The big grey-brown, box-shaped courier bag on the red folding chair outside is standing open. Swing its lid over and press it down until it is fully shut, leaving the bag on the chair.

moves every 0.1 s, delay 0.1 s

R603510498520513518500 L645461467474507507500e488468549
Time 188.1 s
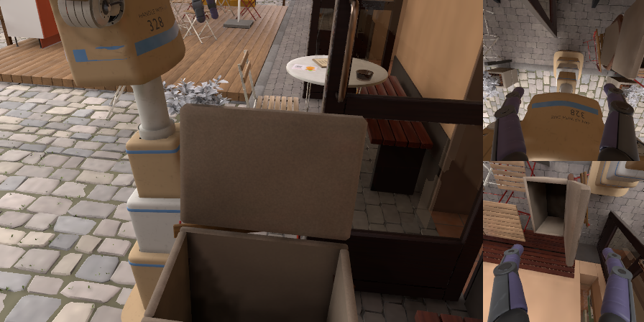C530 R496534449537589473513523596126t500425646i500574647e466473449 L501509551507600505495506400126t500575646i500426647e516483589

R589525527535512530500e466518469
R614520522530513524500e480520468 L644459464474508507500
R632517517527514520500e491521468
R639514516525514519500e496522468
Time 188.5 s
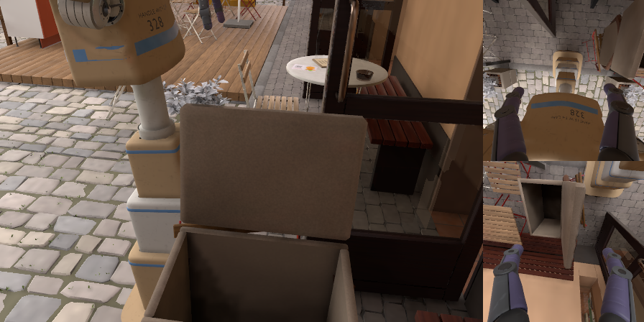C530 R494542458522597490513507599126t500425646i500574647e471475448 L500510551507600504495505400126t500575646i500426647e519484591

R646510512523514516500e498523468
R654507504521515511500e495524467
R661505497518516507500e492523468
R668503490515517503500e489521469
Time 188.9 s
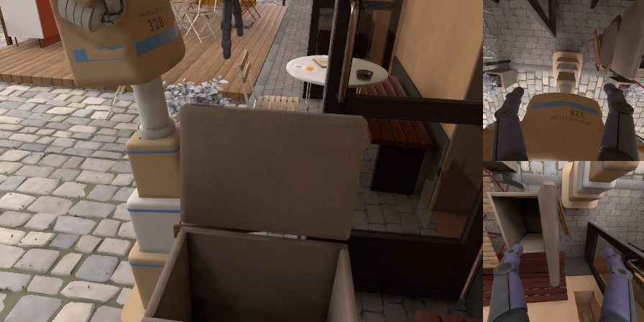C530 R504555469507599510518489598126t500425646i500574647e490484446 L501510551507600504495505400126t500575646i500426647e519484591

R673500488515517501500e485519469
R675498488516518500500e481516469
R675495487517518500500e482517468
R663498490516518505500e475509468
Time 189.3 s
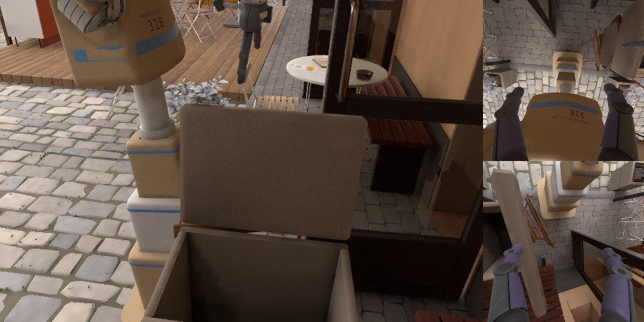C530 R513568480496594533527469591126t500425646i500574647e504498444 L501510551507600504495505400126t500575646i500426647e519484590

R661495483513522505500e465495469
R673485483512524501500e463490470
R680472489513523497500e463489470
R672465484509520496500
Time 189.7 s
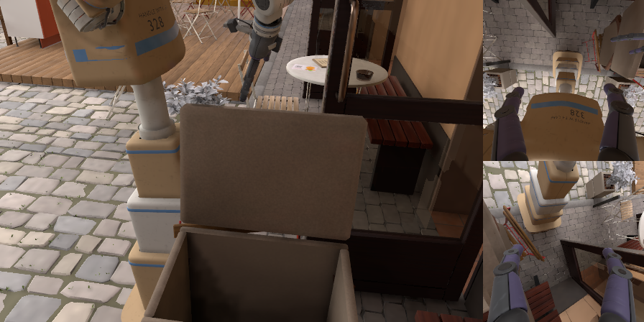C530 R518580488490585552540456580126t500425646i500574647e510509443 L501510551507600504495505400126t500575646i500426647e519484591

R662460474504518497500
R663455470503515496500e464483473
R658458467501516498500e464483473
R654461462e461479471
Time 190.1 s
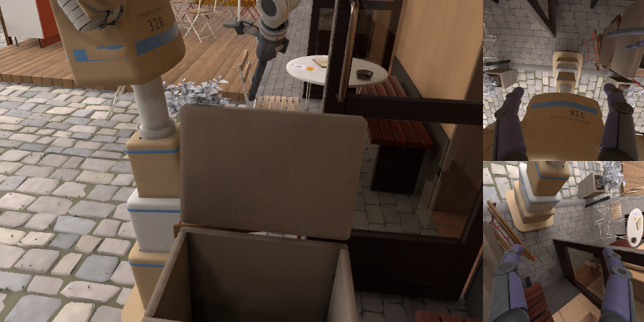C530 R521579491492582557538450578126t500425646i500574647e512512443 L501510551507600504495505400126t500575646i500426647e519483591

R656460463e458472471
R649460468498517500500e451462472
R655461470501519499500e452464471
R659462470502518498500e457474471
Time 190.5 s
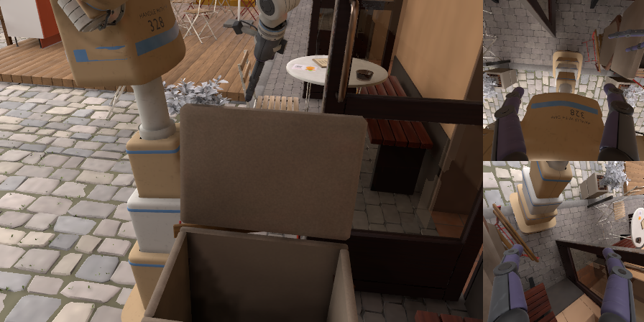C530 R520579490491583554539453579126t500425646i500574647e511510443 L501510551507600504494505400126t500575646i500426647e519484591

Re459478471
hold
R655462470
R648466471498515498500
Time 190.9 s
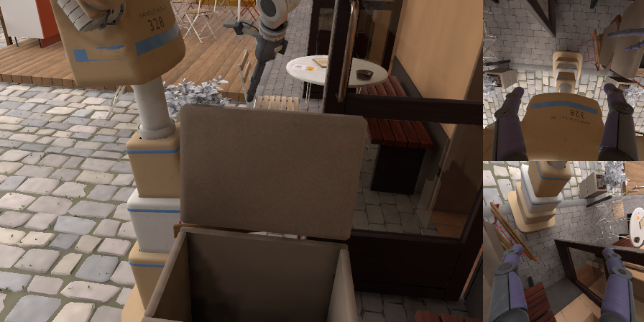C530 R520580490492583555539452579126t500425646i500574647e511511443 L501510551507600504494505400126t500575646i500426647e519483591

R637474473492508495500
R626479468486511496500e444457473
R620492450484521496500e432457466
R617518431490523493500e425470456
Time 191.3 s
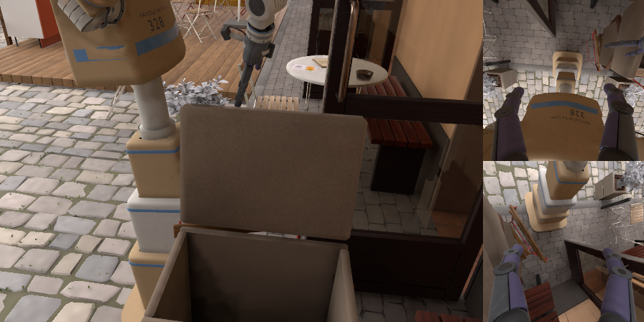C530 R510585487488591540535466587126t500425646i500574647e509507443 L501510551507600504494504400126t500575646i500426647e519484591

R608536415492524501500e434484458
R603540407490530512500e445490465
hold
R603535407489530518500
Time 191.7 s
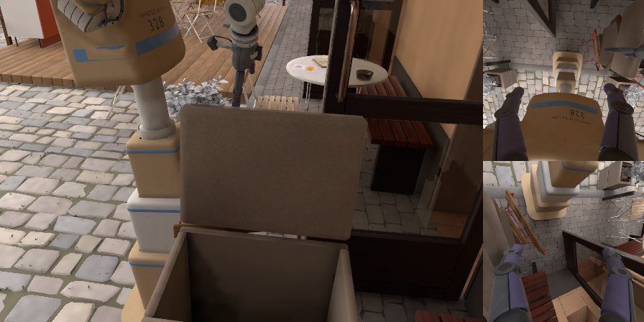C530 R510587487502591542527460587126t500425646i500574647e501501438 L501510551507600504495505400126t500575646i500426647e519483591

hold
hold
hold
R602535407
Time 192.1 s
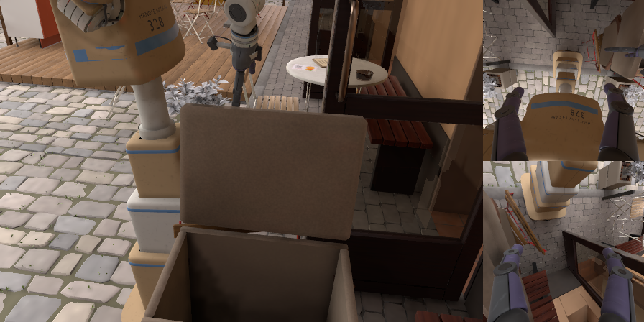C530 R510588487502591542527459587126t500425646i500574647e501501438 L501510551507600504494505400126t500575646i500426647e519484591

R601536405
R600538404
R599539404488528519500
R598539404
